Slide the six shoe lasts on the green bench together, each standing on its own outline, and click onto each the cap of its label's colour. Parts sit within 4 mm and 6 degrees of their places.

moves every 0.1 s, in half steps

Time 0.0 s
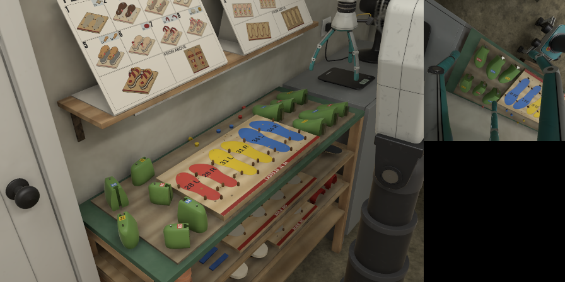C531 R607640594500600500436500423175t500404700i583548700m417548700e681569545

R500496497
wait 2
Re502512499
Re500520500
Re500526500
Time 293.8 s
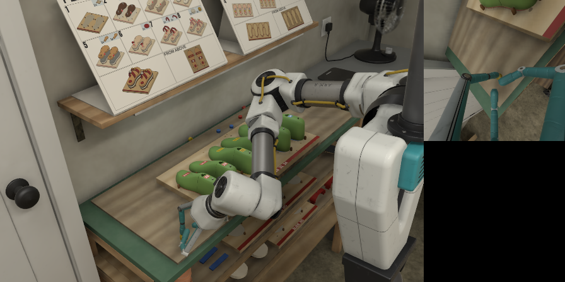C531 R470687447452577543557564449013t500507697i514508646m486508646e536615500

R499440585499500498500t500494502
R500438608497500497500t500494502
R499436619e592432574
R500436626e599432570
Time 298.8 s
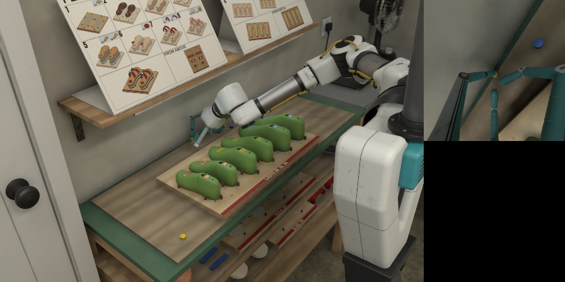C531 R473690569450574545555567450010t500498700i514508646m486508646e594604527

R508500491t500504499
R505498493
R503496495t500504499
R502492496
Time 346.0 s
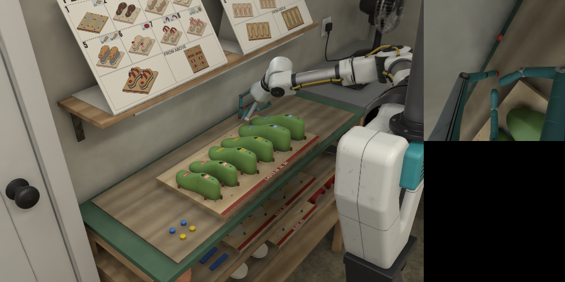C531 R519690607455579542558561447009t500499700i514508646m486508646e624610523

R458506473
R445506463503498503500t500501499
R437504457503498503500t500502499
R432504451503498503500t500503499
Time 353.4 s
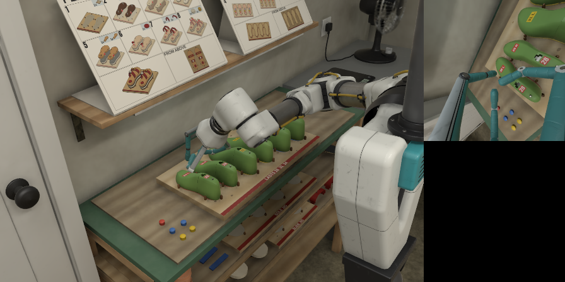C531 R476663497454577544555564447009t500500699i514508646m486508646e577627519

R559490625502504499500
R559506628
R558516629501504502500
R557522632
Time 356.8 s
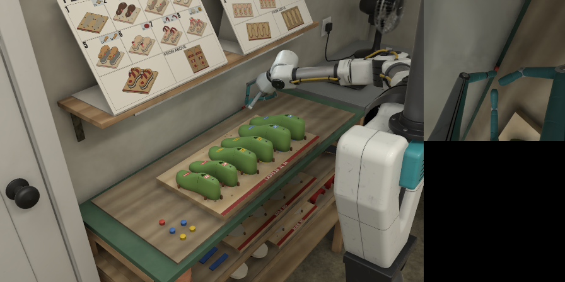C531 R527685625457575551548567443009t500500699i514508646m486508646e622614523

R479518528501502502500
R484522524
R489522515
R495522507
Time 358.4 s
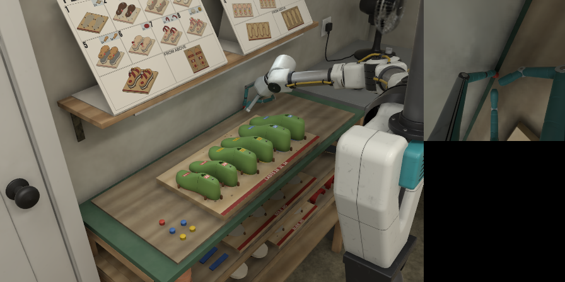C531 R526690629457574552547567443009t500499700i514508646m486508646e618617523

R510498487
R508500488
R505498490
R502496493t500504498
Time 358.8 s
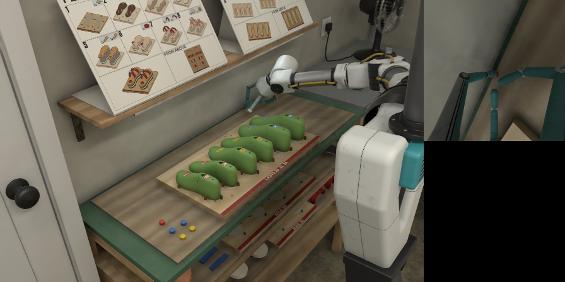C531 R527690627457574552547567443009t500499700i514508646m486508646e620616523

R502492496
R500490497
R500488497t500503499
R499488496
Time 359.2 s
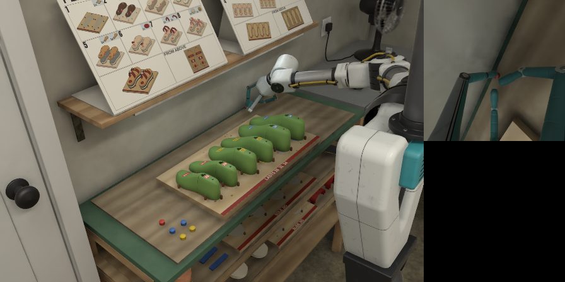C531 R527689627457574552547567443010t500502699i514508646m486508646e620616523

R501486492t500499501
R501484486t500497501
R502480475500498500500
R503476466500496500500
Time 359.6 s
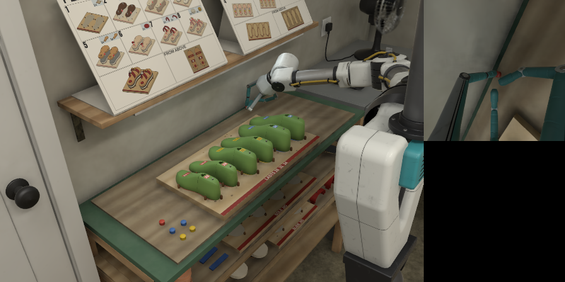C531 R527687626457574552547567443009t500501699i514508646m486508646e622615523

R501476467
R501480473
R501486483500498500500
hold
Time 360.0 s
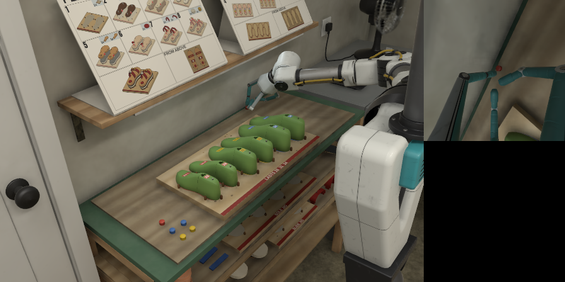C531 R528685622456574551548567444009t500500699i514508646m486508646e626614522

hold
hold
hold
R498498501499500498500
R499502508499502498500
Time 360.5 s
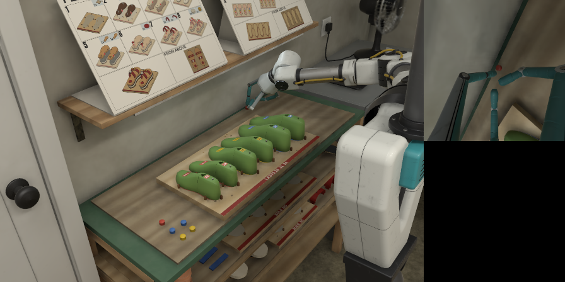C531 R528684622456574551548567444009t500500699i514508646m486508646e626614522

R499508514497502497500
R499514517497504497500
R499518514
R501522510499502498500
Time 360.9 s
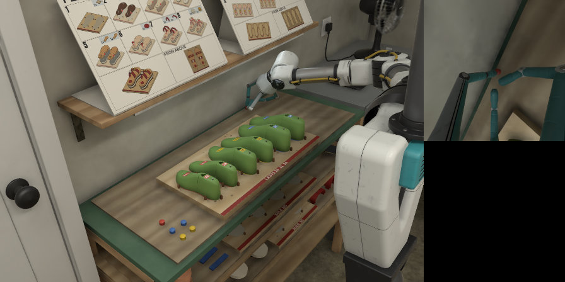C531 R528687625458576550548565442009t500500699i514508646m486508646e622614523

R501520504
R500516500
R502510499
R499506496
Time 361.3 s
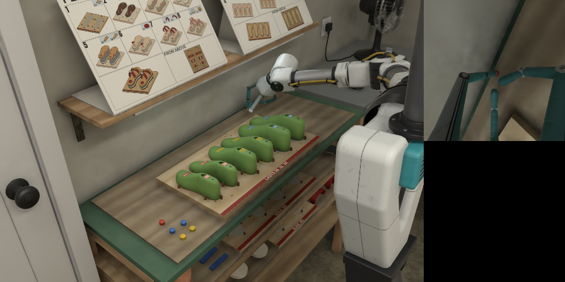C531 R528690625458576550549565442008t500500699i514508646m486508646e621616523

R498504491
R493504485499498498500
R483504470499496498500
R471502457499494498500t500502500
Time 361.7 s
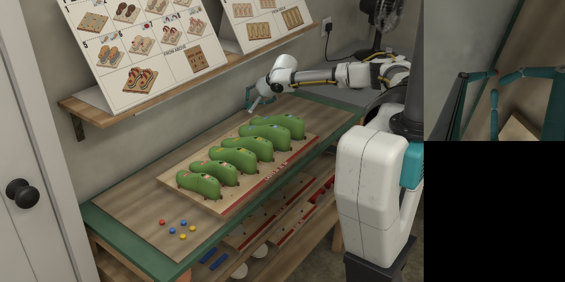C531 R527690624458576550549565442010t500498700i514508646m486508646e621616523

R459502443500494500500
R449502433500494500500t500504499
R441502427500494500500
R435502424t500505499e488506502
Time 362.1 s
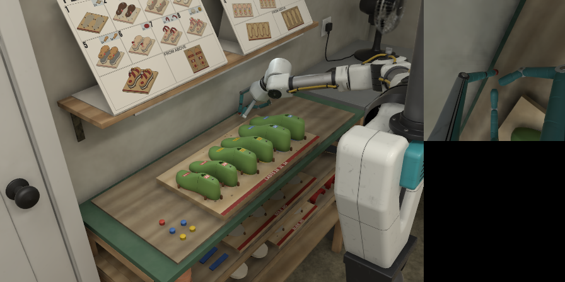C531 R520690615457576549551565444010t500498700i514508646m486508646e622617523

R434504422
R434504422t500505499
R431504422497496500500
R431504422t500505498
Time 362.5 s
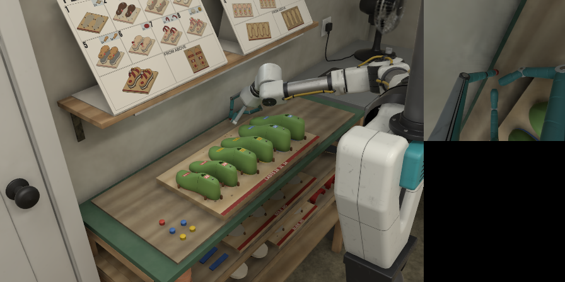C531 R510690604456576548551565444009t500499701i514508646m486508646e620618523

R431504422t500505498
R431504422t500505498
R431506422500498500500
R430506421
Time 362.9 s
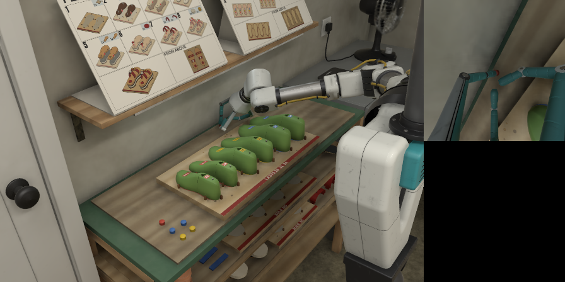C531 R498690591456576548552565445009t500500700i514508646m486508646e615620523

R433506421499496498500
R433506421
R431506422
R431506422
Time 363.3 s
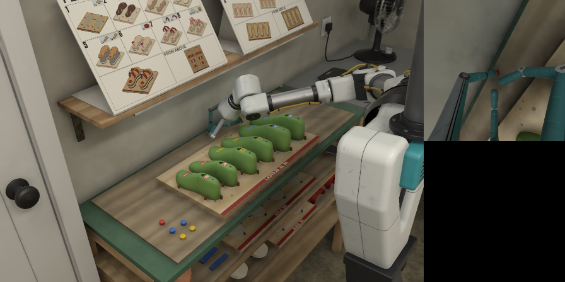C531 R488690580455576547553565445008t500500700i514508646m486508646e609623523

R430506421500498500500
R431506419
R431506419500496500500
R433506421
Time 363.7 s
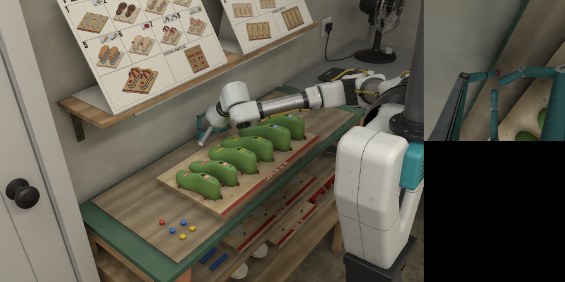C531 R477690568454576547553565446008t500500700i514508646m486508646e601627522

R431506422
R431506422
R431506422497498500500
R433504421497496500500
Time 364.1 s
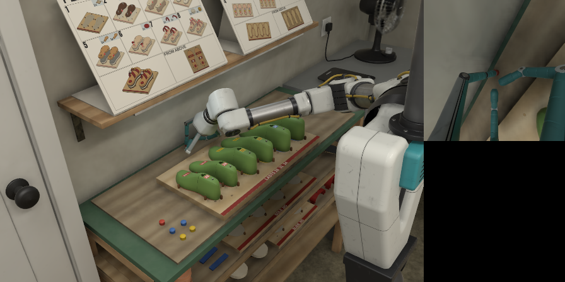C531 R468690558454576547554565447008t500500700i514508646m486508646e592630521

R433504421
R433504421
R431506422499498498500
R431506422
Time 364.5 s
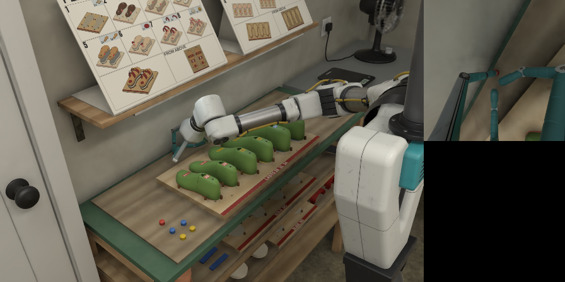C531 R456690545453576545554565447008t500500700i514508646m486508646e582632518

R431506422500496500500
R433506421
R433506421
R434506422499498498500
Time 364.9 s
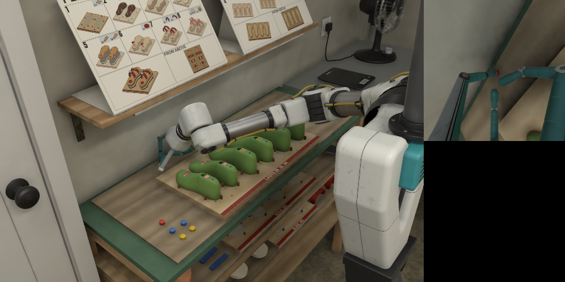C531 R446690534453576545555565448008t500500700i514508646m486508646e572634514

R434506422499498498500
R433506421
R431506422
R433506421500496500500
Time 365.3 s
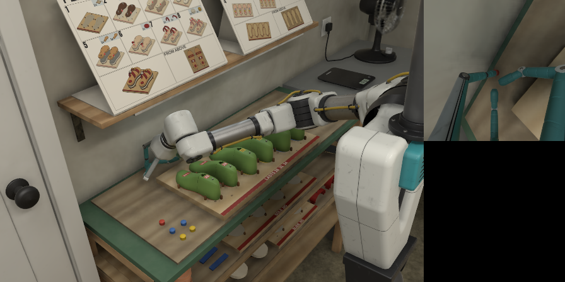C531 R436690522453576545555565448008t500500700i514508646m486508646e561635509

R437506420
R446506418
R457506413
R472506408e461504470
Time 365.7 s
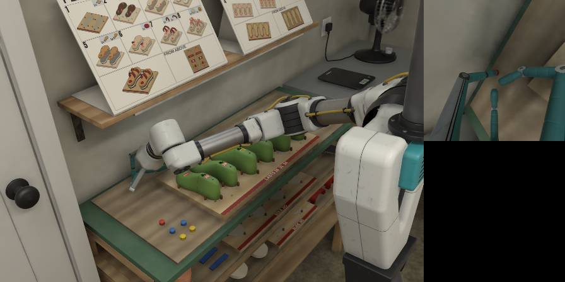C531 R427690510452576544556565449009t500499700i514508646m486508646e551636502

R493506406t500505498e475508477
R512504406499498498500e490512485
R533504412t500506498
R548504417
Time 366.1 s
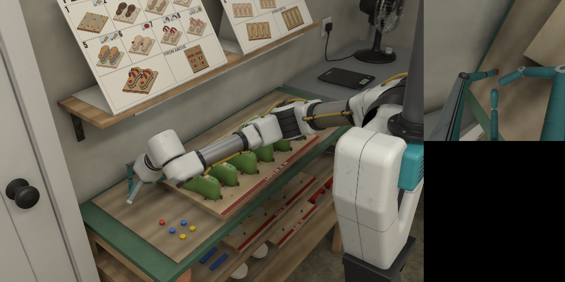C531 R429690496452576544556565449009t500499700i514508646m486508646e548638499

R560504423t500507498
R568504426
R572506431
R572506431
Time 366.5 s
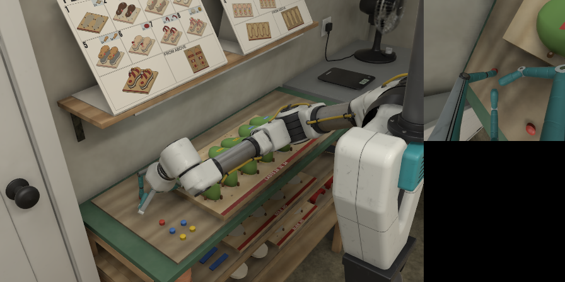C531 R438690486451576544556565449008t500500700i514508646m486508646e552642500

R574506432
R574506432
R574504432t500503499
R572498431t500499500
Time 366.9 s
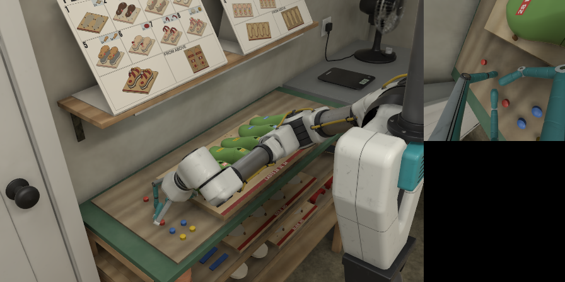C531 R450691476451576543556565449011t500504699i514508646m486508646e556646499

R568498434t500498500
R560498444t500498500
R545498457
R532498470t500499501
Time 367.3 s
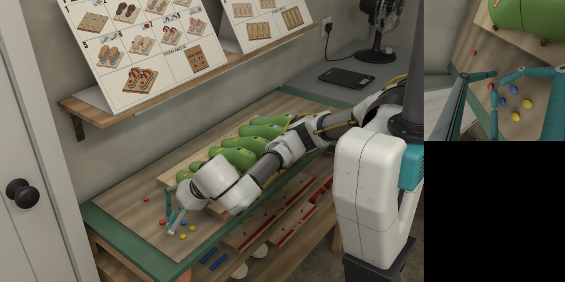C531 R460691466452576543556565449009t500501699i514508646m486508646e559649498

Rt500499501
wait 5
R500500497
hold
hold
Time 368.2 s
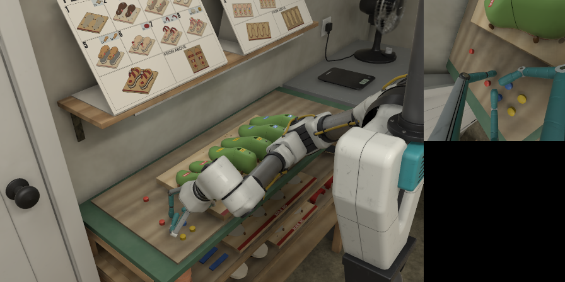C531 R462691465452576543557565449009t500500700i514508646m486508646e559650498

R500498497
R500496497
R500490497
R500484497
R502476487
R506470474
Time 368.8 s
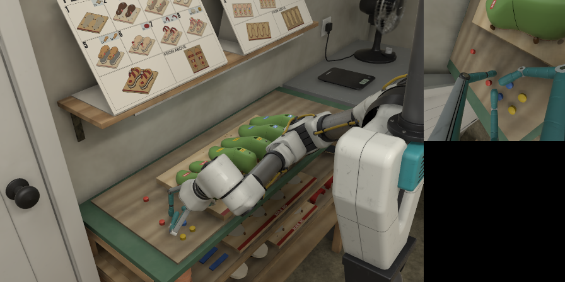C531 R462689465452576543557565449008t500500700i514508646m486508646e558650498

R511466446
R518464422501500502500
R520470409
R520478412
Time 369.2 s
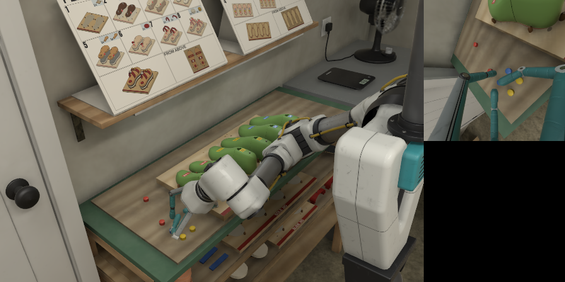C531 R464684457452576543556565449008t500500700i514508646m486508646e553651493

R514486430
R508494454
hold
hold
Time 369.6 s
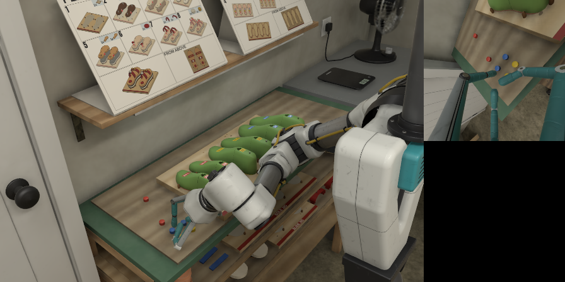C531 R466682446451576544556565449008t500500700i514508646m486508646e549653487

hold
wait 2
R494498505
R489498518
R473498539
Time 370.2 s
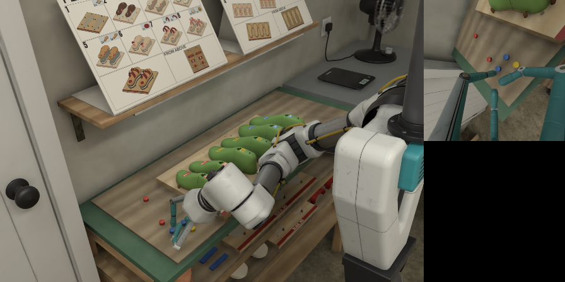C531 R465683447452576544556565449008t500500700i514508646m486508646e549652488

R461498559
R447496582
R437496596501500502500
R434498604
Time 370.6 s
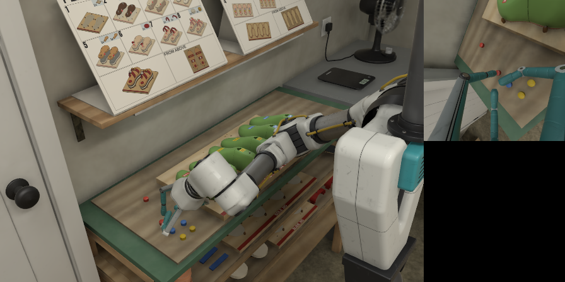C531 R457683460452576544556565449008t500500700i514508646m486508646e551648493

R432498605
R437500596
R445500584
R460504561
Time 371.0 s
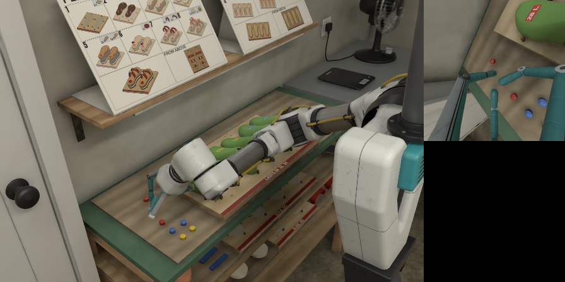C531 R448683474452576544556565449008t500500700i514508646m486508646e552643499

R473502539
hold
R495500507
hold
